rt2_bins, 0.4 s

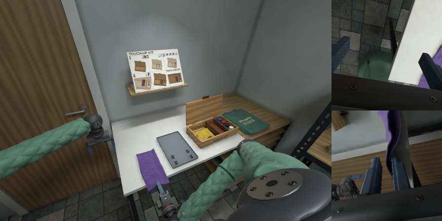R 501 -260 13, 98 -17 0, 0 0 -100, 17. L 787 -64 162, 0 0 -100, -18 -98 0, 110. Base. Head -35 32. Camera 137 -55 782, 69 -48 -54, -57 -82 0

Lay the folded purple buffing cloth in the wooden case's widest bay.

0 135 127 121 128 128 128 255 128 128 128 128 128 128 0 128 128 128 128 128
